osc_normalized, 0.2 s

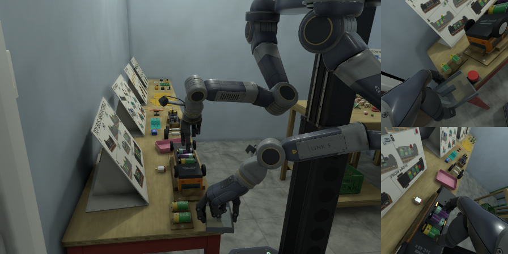R 380 -61 135, 0 17 -99, 0 -99 -17, 63, tips 15 8 125, 23 86 126, 6 86 125, -10 40 66, -21 39 60. L 324 243 47, 0 0 -100, -98 18 0, 68, tips 15 -6 125, 23 -89 126, 6 -89 125, -10 -43 56, -22 -42 51. Base. Camera 496 844 530, -13 -93 -34, -99 13 2

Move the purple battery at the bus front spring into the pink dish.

[-0.002, -0.072, -0.029, 0.056, 0.000, -0.001, -0.06, 0.000, 0.056, 0.000, 0.001, -0.049, -0.002, 0.000, -0.051, 0.002, 0.000, 0.000, 0.000, 0.000, 0.000, 0.000, 0.000, 0.000, 0.000, 0.000, 0.000, 0.000, -0.10, 0.000, 0.000, 0.000, 0.000, 0.000, 0.000, 0.000, 0.000, 0.000, 0.000, 0.000, 0.000, 0.000, 0.000, 0.000, 0.000, 0.000, 0.000]
